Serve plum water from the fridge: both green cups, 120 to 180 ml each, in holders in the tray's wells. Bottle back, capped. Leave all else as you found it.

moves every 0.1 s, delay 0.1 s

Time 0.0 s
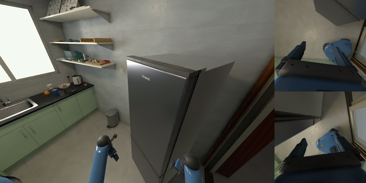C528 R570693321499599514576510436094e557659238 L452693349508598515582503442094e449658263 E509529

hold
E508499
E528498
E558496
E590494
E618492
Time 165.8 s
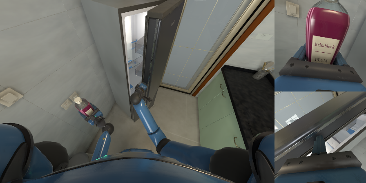C551 R519638381528540587458587473000e541648272 L407645331420490559559500580073e444646218 E502553

R553503499499496503500
R537503506500498502500
hold
R508503517
R507503517500502500500
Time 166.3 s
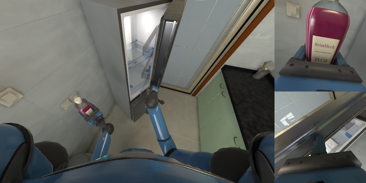C551 R533638375520543588457585468000e550651262 L407645331420490559559500580073e443646219 E502553

hold
hold
hold
hold
hold
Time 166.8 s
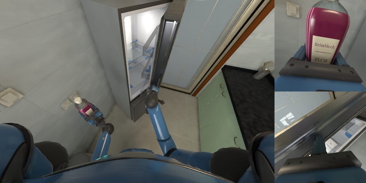C551 R533638375520544588457585468000e551651262 L407645331420490559559500580073e443646219 E502553

hold
hold
R528503511499500501500
R548503506498498502500
R559503504499498502500
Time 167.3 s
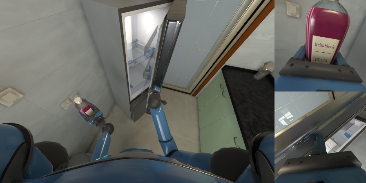C551 R539638373518545587458584465000e553652260 L408645331420490559559500580073e444646218 E502553

R559503507500498502500
R558503510500499502500
R555504512500499502500
R553504515500498502500
R552504517501498502500
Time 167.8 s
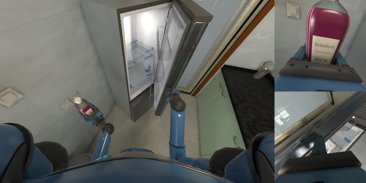C551 R566637369509547588457582461000e555652252 L407644331420489559559500580073e442646219 E502553

R552504519502498502500
R552504521502498502500
R552504524502497502500
R551504525503497502500
R549504527503497502500
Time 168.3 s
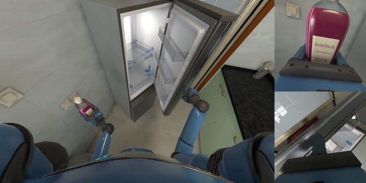C551 R594637369501545590458581460000e559652257 L407644331420489559560501580073e442646219 E502553

R546504529503497502500
R544504530504496502500
R542504532504496502500
R541504533504496502500
R539504534504495503500
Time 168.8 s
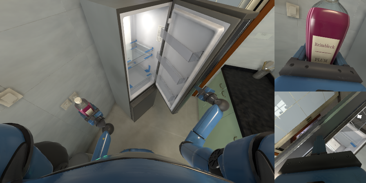C551 R621637376494537593458583464000e572649269 L407644331420489559560501580073e442646219 E502553

R536504535504495503500
R532504535504496502500
R528504534504496502500
R524503533503495502500
R520503532502496502500
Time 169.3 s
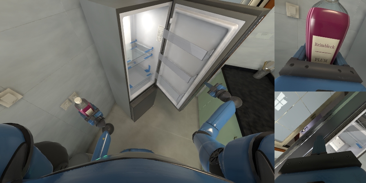C551 R644637386485527595456584469000e590639280 L407644331420489559559501580073e441646218 E502553

R516503531502496501500
R511503528502496501500
R507503525502497501500
R502503523501498501500
R499503519501498500500
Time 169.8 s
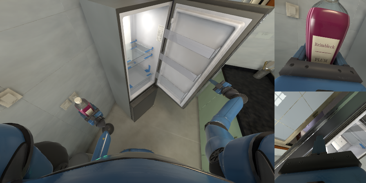C551 R656638394480521596455585472000e604626288 L407644330420489559559501580073e441646218 E502553

R498503509
R500503499
R507503487
R515502477499500500500
R519499472
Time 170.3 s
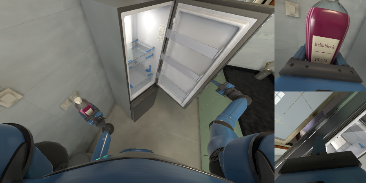C552 R662638389478521595456585471000e610622286 L407645329420490559559501580073e443646215 E502553

R518499474
R511500484
R503500495
hold
R498499502
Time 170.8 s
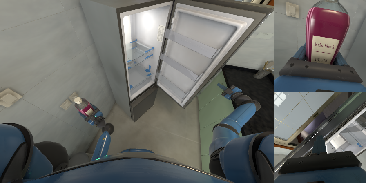C552 R667638381478521595455585471000e612622283 L407645330420490559559501580073e442646217 E502553

hold
hold
hold
hold
hold
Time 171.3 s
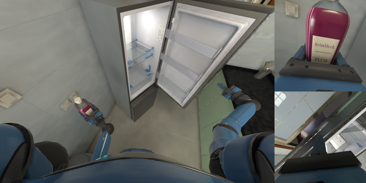C552 R667638381478521595455585471000e612622283 L407645330420490559559501580073e442646216 E502553

hold
hold
hold
hold
hold
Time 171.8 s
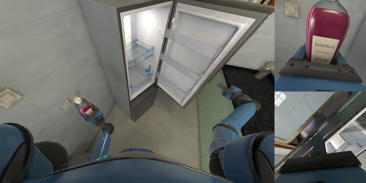C552 R667638381478521595455585471000e612622282 L407645330420490559559501580073e443646216 E502553

hold
hold
hold
hold
hold
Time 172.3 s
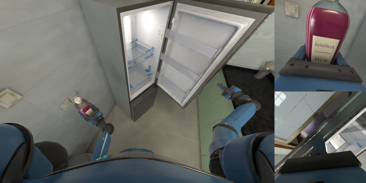C552 R667638381478521595455585471000e612622283 L407645330420490559559501580073e442646216 E502553

hold
hold
hold
hold
hold
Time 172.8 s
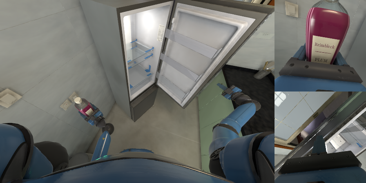C552 R667638381478521595455585471000e612622283 L407645330420490559559501580073e442646216 E502553

hold
hold
hold
hold
B501498500
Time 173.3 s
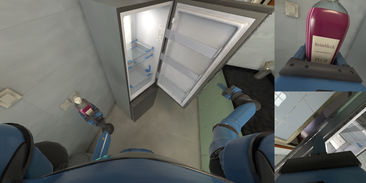C552 R667638381478521595455585471000e612622283 L407645330420490559559501580073e442646216 E502553

B505494501
B510489501
B514484501
B518478501
B522473502
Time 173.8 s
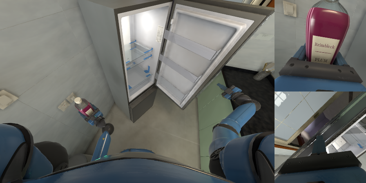C552 R668638381478521595456585471000e612623282 L407645330420490559560501580073e442646216 E502553

B526469502
B529466502
B531463502
B534460503
B537457503
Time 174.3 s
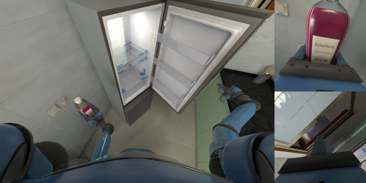C552 R667638381478521595455585471000e610622281 L407645330420490559559501580073e440646214 E502553

B538454503
B539453503
B540453503
B539453503
B539453503
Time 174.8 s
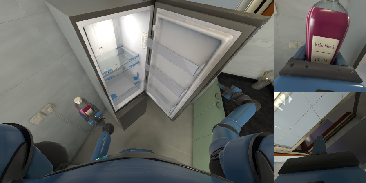C552 R667638381478521595455585471000e609622280 L407645330420490559559501580073e439646214 E502553

B538455503
B537457503
B535459503
B532461502
B529464502
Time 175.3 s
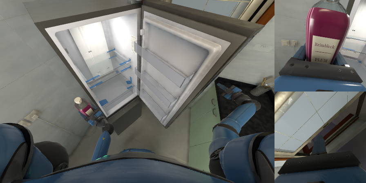C552 R667638381478521595455585471000e610622280 L407645330420490559559501580073e440646214 E502553

B526468502
B523473502
B519478501
B515482501
B511487501
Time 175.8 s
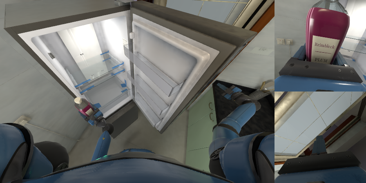C552 R667639381478521595455585471000e610622281 L407645330420490559559501580073e441646215 E502553

B506493501
hold
hold
hold
hold
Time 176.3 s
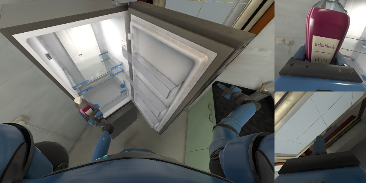C552 R667638381478521595455585471000e612622283 L407645330420490559559501580073e443646216 E502553

hold
hold
hold
hold
hold
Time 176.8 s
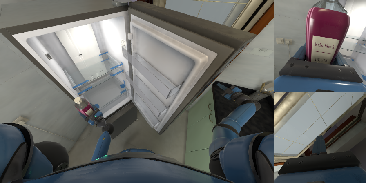C552 R667639381478521595455585471000e612622282 L407645330420490559559501580073e442646215 E502553

hold
hold
hold
hold
hold
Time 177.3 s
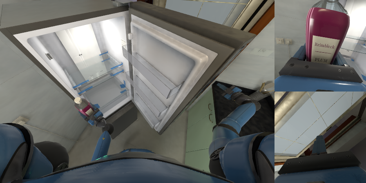C552 R667638381478521595455585471000e612622283 L407645330420490559559501580073e443646216 E502553

hold
hold
hold
hold
hold
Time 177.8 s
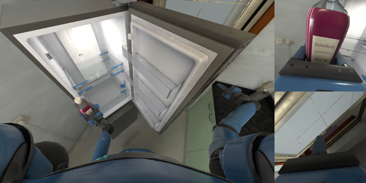C552 R667638381478521595455585471000e612622283 L407645330420490559559501580073e443646216 E502553

hold
hold
hold
hold
hold
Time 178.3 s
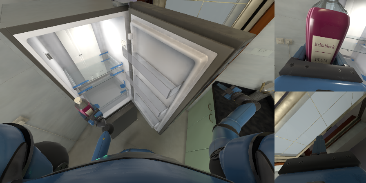C552 R667638381478521595455585471000e612622283 L407645330420490559559501580073e442646216 E502553

hold
hold
hold
L506492511
L512484523
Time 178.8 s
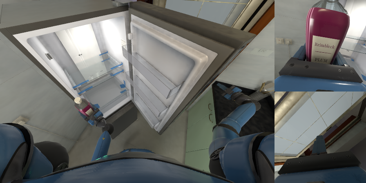C552 R667638381478521595455585471000e612622283 L407645330420490559559501580073e442646216 E502553

L516478533
L520474539500501500500
L521473541500502500500
L521473541
L520473540
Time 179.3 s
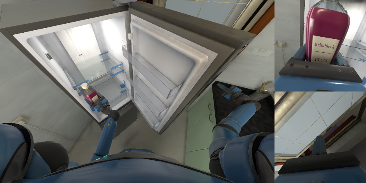C552 R667638381478521595455585471000e612622282 L417632350421490560560501580073e444651235 E502553

L520472539500501500500
L521473540
L520473540500501500500
L517473541
L513475542
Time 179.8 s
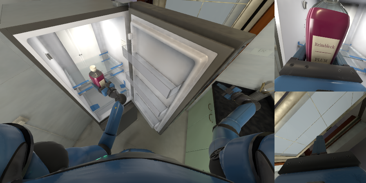C552 R667638381478521595455585471000e612623283 L428617373421490561561501579073e451651263 E502553

L505477543500500500500
L496480544500499500500
L485485542500498500500
L477491539500497500500
L470496535500496500500
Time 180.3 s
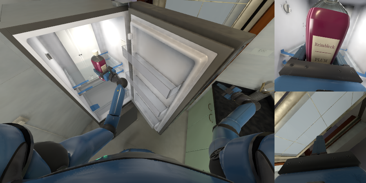C552 R667638381478521595455585471000e612622282 L426607397419490558559501581073e457643288 E502553

L465498532500496500500
L462500529500496499500
L462501527500496499500
L462502527500495500500
L462502527500495500500
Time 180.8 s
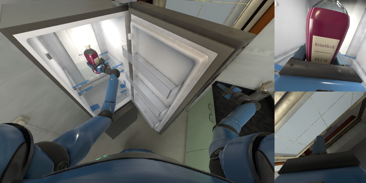C552 R667638381478521595455585471000e612622282 L407606414415490551551501586073e452633305 E502553

L463503526500496500500
L467505524500497499500
L478509515500498499500
L489512506
L496511501
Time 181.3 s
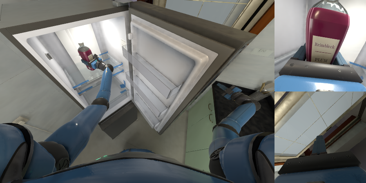C552 R667638381478521595455585471000e612622282 L391610426411490545545501589073e446619319 E502553

L499507499
L500503498500499500500
hold
hold
hold
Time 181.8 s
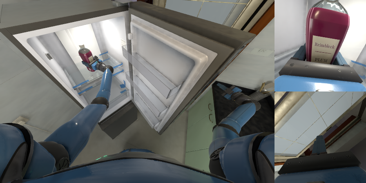C552 R667638381478521595455585471000e612622282 L390613427411490545545501589073e445618320 E502553

hold
hold
hold
hold
hold
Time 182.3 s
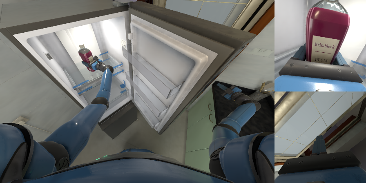C552 R667638381478521595455585471000e612622282 L390613427411490545545501589073e445618320 E502553

hold
hold
hold
hold
hold
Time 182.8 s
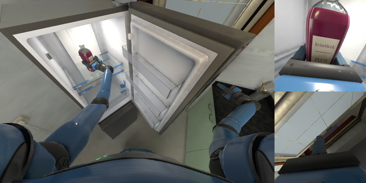C552 R667638381478521595455585471000e612622282 L390613427411490545545501589073e445618320 E502553

hold
L500499499500500500521
hold
hold
hold
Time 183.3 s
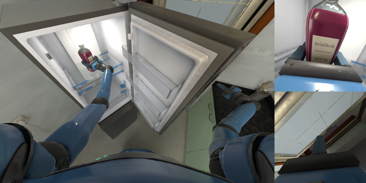C552 R667638381478521595455585471000e612622282 L390612427411490545545501589088e445618320 E502553

hold
hold
L501501499
L510500495
L522499489
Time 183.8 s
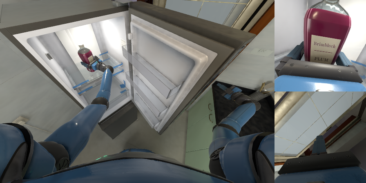C552 R667638381478521595455585471000e612622282 L391613426411490545545501589094e445618320 E502553

L531499484
L536499481500501501500
L538499476500504501500
L537499471500508500500
L535500467500511500500
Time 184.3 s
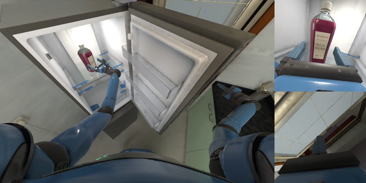C552 R667638381478521595455585471000e612622282 L407612418413490548548502588094e452628310 E502553

L535500464501512500500
L536499463501509500500
L537499465500505500500
L535504464499502499500
L528510461498500498500
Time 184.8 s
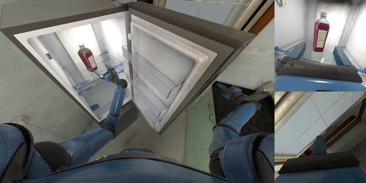C552 R667638381478521595455585471000e612622283 L430613397423491563563501578094e457643288 E502553

L512518458495500495500
L496526457493501492500
L485530458492501490500
L479531460492501490500
L477532462491501490500
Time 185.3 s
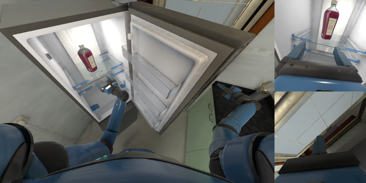C552 R667638381478521595455585471000e612622283 L432625374424509565565501576094e454650268 E502553

L477532464491501489500
L477532464491500489500
L476532463491500490500
L476532463491501490500
L476531462491501490500
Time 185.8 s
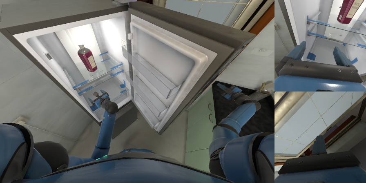C552 R667638381478521595455585471000e612622282 L419643353430534563567501574094e446652245 E502553

L477531462491501490500
L478530464491501490500
L482525470493501491500
L487518478495500494500
L493510488497500497500
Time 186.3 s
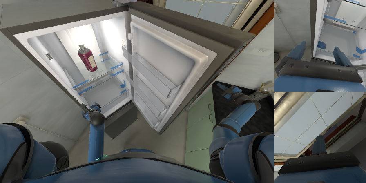C552 R667638381478521595455585471000e612622283 L408659334440555558569499573094e449649225 E502553

hold
hold
hold
hold
hold
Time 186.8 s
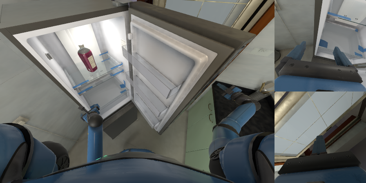C552 R667638381478521595455585471000e612622283 L406660332441557557569500573094e451648223 E502553

L500500500
hold
hold
hold
B493501501
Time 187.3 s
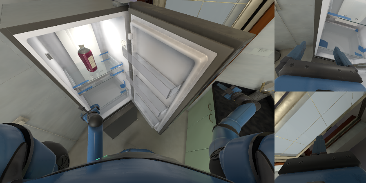C552 R667638381478521595455585471000e612622283 L406660333440557557569500573094e450648223 E502553

B481503502
B467506503
B457508503
B448509504
B443510505
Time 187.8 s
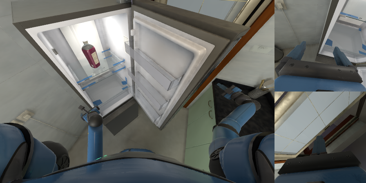C552 R667639381478521595455584471000e612622284 L406661332440557556569500573094e451648224 E502553

B441510505
B443510505
B448509505
B456507504
B466506503
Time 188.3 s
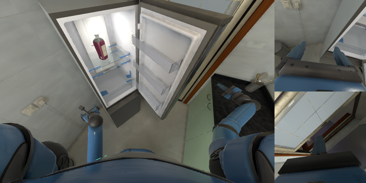C552 R667638381478521595455585471000e613623286 L407660333441557557569500573094e451648226 E502553

B478504502
B491502501
hold
L501502506
hold
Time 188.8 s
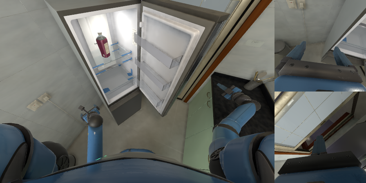C552 R667638381478521595455585471000e612623283 L407660333441557557569500573094e451648223 E502553

hold
hold
hold
hold
hold
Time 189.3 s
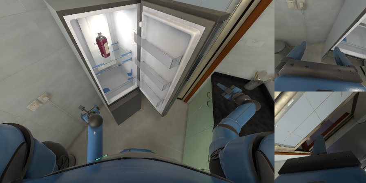C552 R667638381478521595455585471000e612623284 L406660333440557557569500573094e451648224 E502553

hold
R485503504498495501500
R467505506497490502500
R454507508496487503500
R446508509494485504500
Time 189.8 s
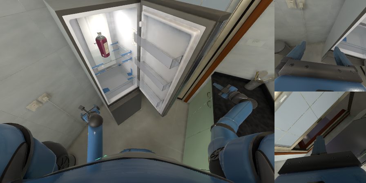C552 R658640383469524592457583464000e610623284 L406660333440557557569500573094e450648223 E502553

R444508511494483505500
R444510512494483505500
R445510511494483504500
R445509510494483504500
R445508509494483504500
